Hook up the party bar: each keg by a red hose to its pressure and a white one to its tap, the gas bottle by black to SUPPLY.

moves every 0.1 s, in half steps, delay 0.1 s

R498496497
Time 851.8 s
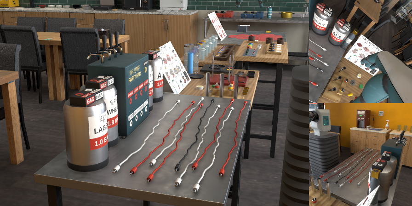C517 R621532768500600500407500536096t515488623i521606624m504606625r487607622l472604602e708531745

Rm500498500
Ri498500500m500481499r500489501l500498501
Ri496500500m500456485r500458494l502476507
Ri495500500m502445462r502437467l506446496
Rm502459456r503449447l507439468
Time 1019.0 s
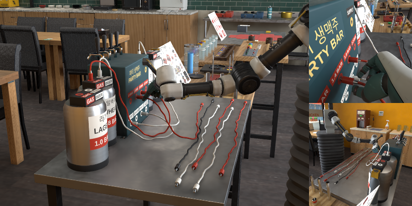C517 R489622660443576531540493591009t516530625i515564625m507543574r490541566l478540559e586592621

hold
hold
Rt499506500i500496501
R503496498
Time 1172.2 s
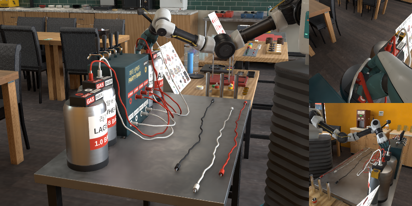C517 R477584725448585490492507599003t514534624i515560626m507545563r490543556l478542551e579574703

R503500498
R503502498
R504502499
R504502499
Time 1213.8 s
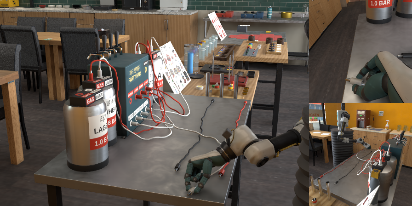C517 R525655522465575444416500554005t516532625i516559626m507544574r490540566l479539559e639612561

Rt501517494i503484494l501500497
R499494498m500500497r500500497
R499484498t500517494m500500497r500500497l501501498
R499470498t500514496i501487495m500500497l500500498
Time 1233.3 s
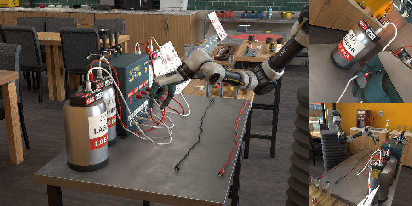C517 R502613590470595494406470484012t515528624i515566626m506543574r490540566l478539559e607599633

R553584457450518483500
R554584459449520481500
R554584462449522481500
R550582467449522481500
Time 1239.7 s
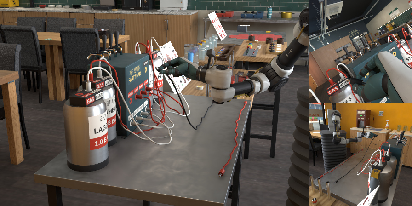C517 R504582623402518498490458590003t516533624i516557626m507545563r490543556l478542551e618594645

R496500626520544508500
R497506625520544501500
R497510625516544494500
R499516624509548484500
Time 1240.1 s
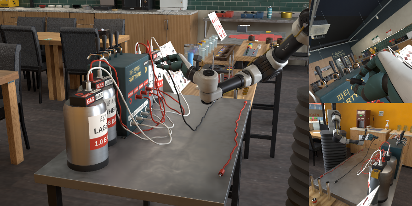C517 R503583650405513529518446582003t516533624i516557626m507545563r490543556l478542551e614586650

R499520621500550476500
R499524609490548468500
R498528598483544463500
R498530583475538459500
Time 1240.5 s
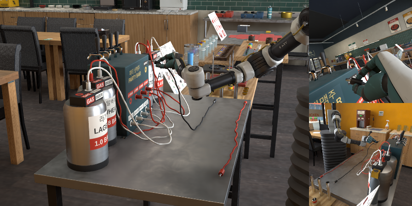C517 R503588675425533557533444576003t516533624i516557626m507545563r490543556l478542551e607584649

R495530571469530458500
R493528558466524460500
R493522543467518465500
R496514529472510473500
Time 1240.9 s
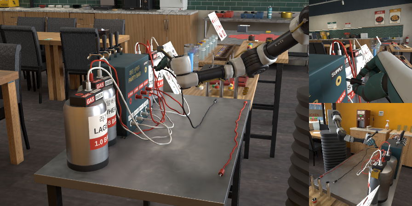C517 R502596688449565557533453582003t516533624i516557626m507545563r490543556l478542551e599581647

R497506517481504482500
R500502507489502491500t503518494i503483493m500501499
Rt502512497i501489496l500500499
Rt502510497i501491497
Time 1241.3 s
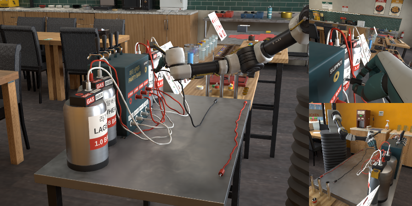C517 R502598691456574551531459586004t517533625i516558626m507545563r490543556l478542551e596579647

hold
Rt500511497
hold
R503496498
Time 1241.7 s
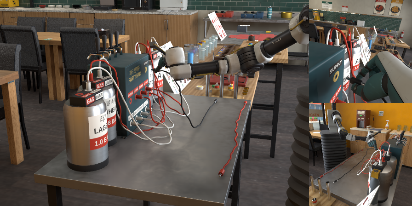C517 R502598691456574551531459586004t518532625i516558626m507546562r490543556l478542550e596579647

hold
hold
hold
R496494505501488497500
R487494509499476496500
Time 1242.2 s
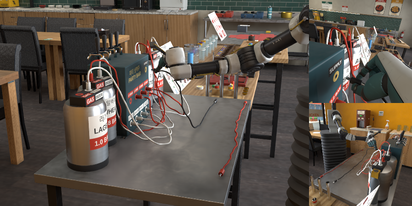C517 R501598691455574550528458587004t518532625i516558626m507546562r490543556l478542550e597578648

R484494508499480496500t499512496i502489496
R486494504499488498500t498512496
R487496502t498511497i501490497
R488496501i502490497
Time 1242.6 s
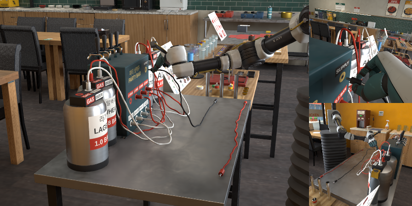C517 R498597692451575545518458589004t517533625i516558626m507546562r490543556l478542550e598575651

R491496501
R493496500
R494496502
hold
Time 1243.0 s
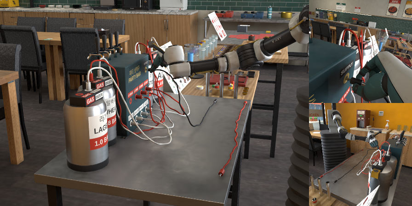C517 R495598693451575545518458589004t516533625i516559626m507546562r490543556l478542550e595577648

R500496500
hold
hold
hold
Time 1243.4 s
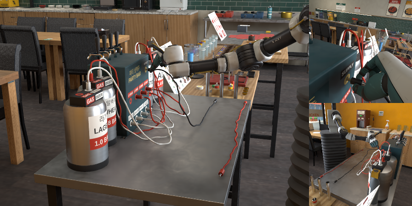C517 R495597693451575545518458589004t515533625i516559626m507546562r490543556l478542550e595577647

R499498496t502513496i502486495
R498498494t502515495i502484494
Rt502517494i502482493
R498496497t501518494i503481493
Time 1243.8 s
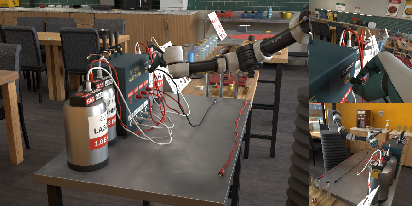C517 R495598693451575545518458589004t516533624i516558626m507546562r490543556l478542550e595577647

R498496497500502500500t502520493i504479492
hold
R496498498501502502500t501519493
R492498498499502503500i501478491
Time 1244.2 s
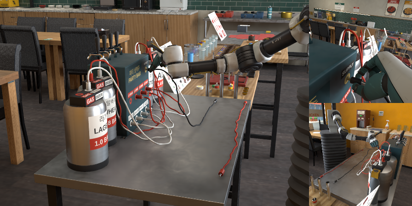C517 R495597693452575546520458589003t517534624i520559627m507546562r490543556l478542550e594578645

R491498497499504503500
R489498498501504502500
R492502498501506502500t502511496i492490495
R494496499502506503500t503507497i494495497l501500501
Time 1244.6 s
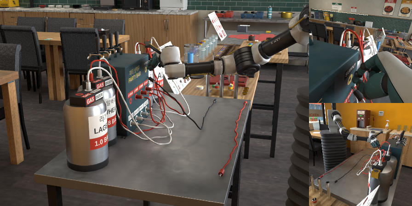C517 R493598693452574548523459588000t513546620i523545622m507546562r490543556l478542550e590580641

R499494498t503493504i494506503m500498512r500497510l501497509
R502494499t506495504
hold
Rt506500502
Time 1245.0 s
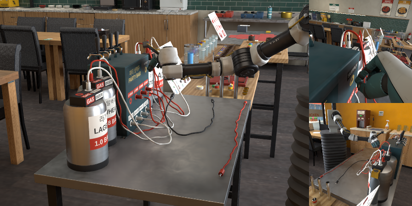C517 R492598693452573549525458587000t512540624i517551625m507543574r490540565l479539559e589580639

Rt504502499i500498499
Rt502504499i500496499m500500497r500501498l500501498
Rr500500497l501501498
Rt502504499m500500497r500500497l501500497
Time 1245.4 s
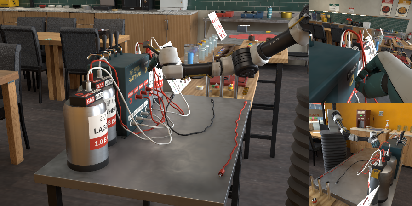C517 R492598693452573549525458587000t513540624i517551625m507544572r490541564l479539558e589580639

Rm500500497r500500497l500500498
Rr500501498
Rm500500498l500501499
Rr500501499
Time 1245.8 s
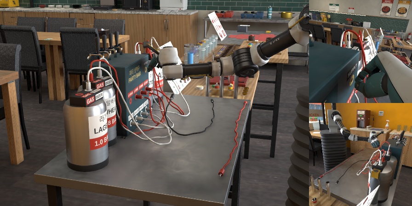C517 R492598693452573549525458587000t513540624i517551625m507544569r490541561l478540556e589580640

R512494497t502503499i500498499
R530494492t502497500i500504500m500500502r500500502l500500501
R545496484505498497500t502490500i499512500m500500505r500498503l500499503
R553498481514494486500t502488500i499514500m499500505r500499505l500499504
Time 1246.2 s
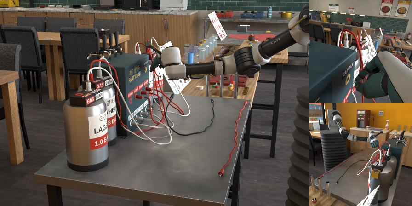C517 R497598692453573550524457587000t514537624i516555625m507543571r490541563l478540557e595579645

R548504482525488476500m500500502r500499503
R540512485529484468500i499505500m500500501r500500502
R534522487533482463500m500500501
R534528487535482462500
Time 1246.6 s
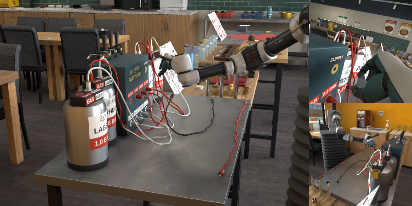C517 R506600689463571560503436577011t515528624i515565625m506543574r490540566l478539559e604578652

R534534487534482460500
R535536488532482462500
R535536488532482462500
R538538489532482462500
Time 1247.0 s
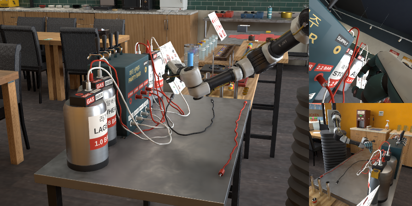C517 R514608687473563573474423558012t515528624i515565625m506544574r490540566l478539559e612581653

R537540490531480460500
R534538489531480460500
R532536490532480462500
R530534492532480462500
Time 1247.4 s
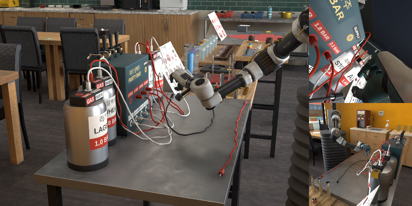C517 R522617686479551583444424533012t515528624i515565625m506544574r490540566l478539559e620583655

R524528493530480463500
R518520495530480465500
R509512496525484473500
R505506497518490483500
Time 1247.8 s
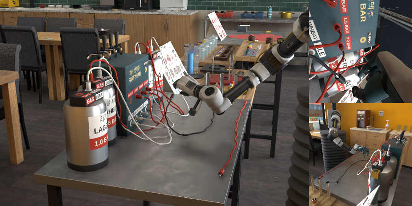C517 R526622685478537590423436508012t515528624i515565625m506544574r490540566l478539559e625582657

R501500497510494491500
hold
hold
hold
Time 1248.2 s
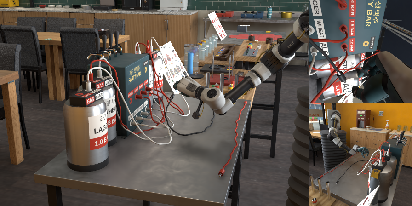C517 R526622685478534591421439503012t515528624i515565625m506544574r490540566l478539559e625581657

hold
hold
R498496497
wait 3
R487512506499500498500
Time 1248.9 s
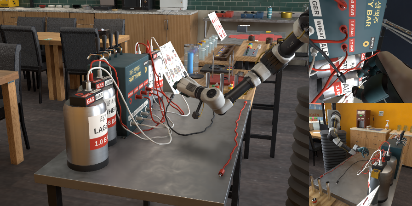C517 R526622685478534591421439503012t515528624i515565625m506544574r490540566l478539559e625582657

R474526515497500499500
R472528516
R477524513
R482518510
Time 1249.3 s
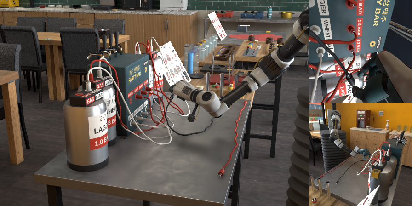C517 R520628689478535591421439504012t515528624i515565625m506544574r490540566l478539559e622588651

R490512507
R495502503
hold
hold
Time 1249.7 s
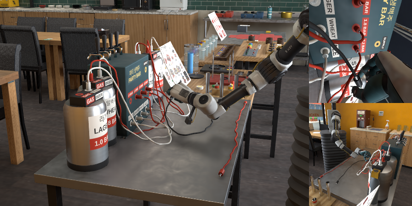C517 R519630690478535591420439504012t515528624i515565625m506544574r490540566l478539559e620590649

R501496497t500504500i500496500
hold
Ri500496500
Rt500503500i501496500
Ri501496500
